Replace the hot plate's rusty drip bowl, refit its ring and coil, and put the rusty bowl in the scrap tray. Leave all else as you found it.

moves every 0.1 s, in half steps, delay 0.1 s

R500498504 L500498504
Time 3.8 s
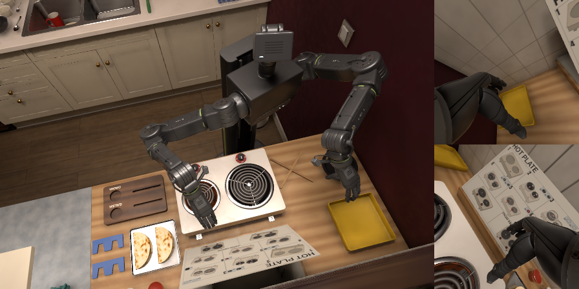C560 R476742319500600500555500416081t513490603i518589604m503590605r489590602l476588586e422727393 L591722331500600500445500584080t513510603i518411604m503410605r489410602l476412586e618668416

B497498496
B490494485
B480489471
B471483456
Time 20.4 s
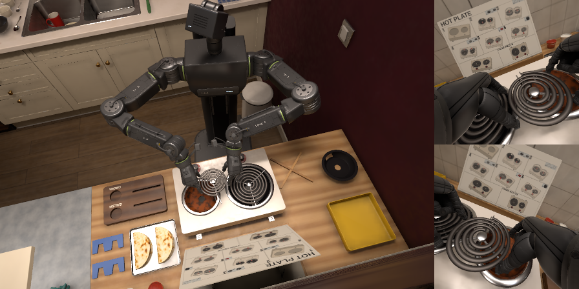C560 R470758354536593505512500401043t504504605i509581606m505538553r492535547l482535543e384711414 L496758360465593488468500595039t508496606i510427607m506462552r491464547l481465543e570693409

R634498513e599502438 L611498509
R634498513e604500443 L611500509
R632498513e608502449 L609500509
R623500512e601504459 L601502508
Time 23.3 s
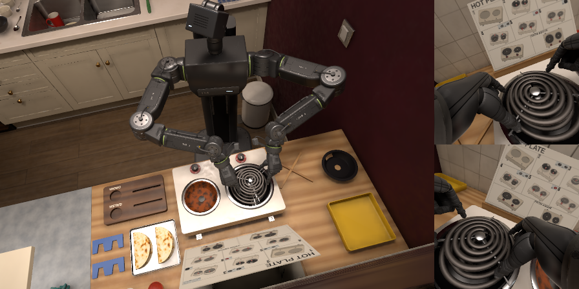C560 R506761355537593506516500401050t504499605i509584605m505538553r492535547l482535543e414713398 L534761362464593487466500594045t508501605i510423607m506462552r491464547l481465543e600699433

R490470499t507493499i503504499m500500505r500499503l500498505 L506472505t503507498i502492498m500501505r500501505l501502505
Rt507493499m500500505r500499506 Lt503508499i502490498r500501504l500501503
Rt505495499i502504499m500500505l500499502 Lt503506499i502490498m500500505l501501505
Rm500499504r500500504l501500501 L498498502t502504499m499500505r500500502l500501503
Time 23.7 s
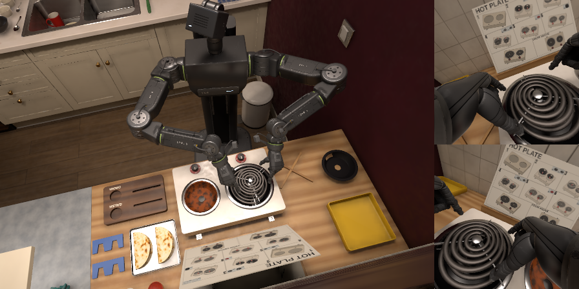C560 R505757354537593506517500401056t510493604i512585605m505538557r492534551l482533547e412711399 L535757363464592487466500594052t510506604i511419606m506463557r491466551l482466546e602697435

Rt502498500m500499503l501500502 Li501496499l501501503
Rm500500502l500500501 Lm500500503r500500502
Rm500500501l500500502 Lr500500502l500500501
R496498504 L496498502l500500501
R494498502 Lr500500502
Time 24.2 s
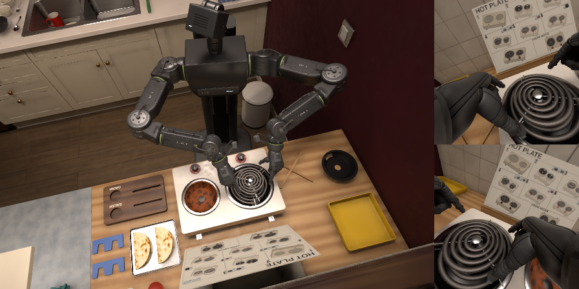C560 R505757354537593506517500401060t513490603i513588604m505537562r492534555l482533549e412711399 L535757363464593487466500594060t512510603i513411604m505463562r491466553l482467549e602697435

hold
hold
hold
hold
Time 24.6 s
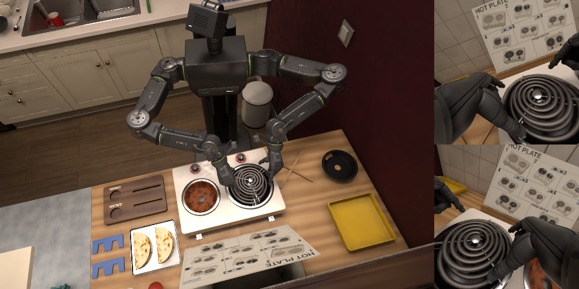C560 R504757354537593506517500401060t513490603i513588604m505537562r492534555l482533550e412711399 L535757363464593487466500594060t512510603i513411604m506463562r491466555l482467550e601697434

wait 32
R457498496500498502500t500507501i500497501 L468498497502502496500t500492501i500503501e473484470
R415496489502496506500t500513501i500491501 L437496491505506494500t500486501i500508501e449474446
R380494482503496510500t500515501i500488501 L411494487507508491500t500484501i500511501e432472429
R370494479503496510500t500512500i500489500 L402492484507508491500t500487500i500512500e426474430
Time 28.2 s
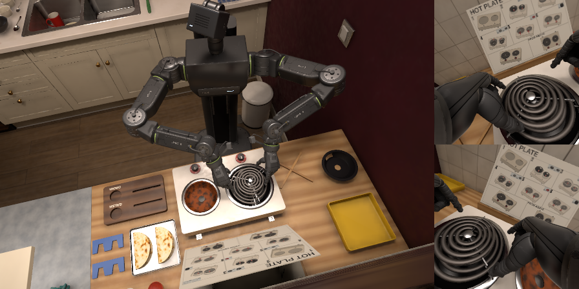C560 R496756353535594507518501402048t513499605i513581606m505537562r492534555l482533550e407711400 L529757362466593489467499595047t512500604i513417605m506463562r491466555l482467550e598695431

R374494480503496512500t500512500 L404492486507508491500t500487500i500512500e422478434
R378494480503496512500t500514500i500494499 L408494486507508493500t500486500i500512500e419480439
R378494482503496512500t500513500i500489500 L410494485507510493500t500488500i500512500e417484445
R376494480503496512500t500509500i500488500 L410494485505510494500t500497500i500512500
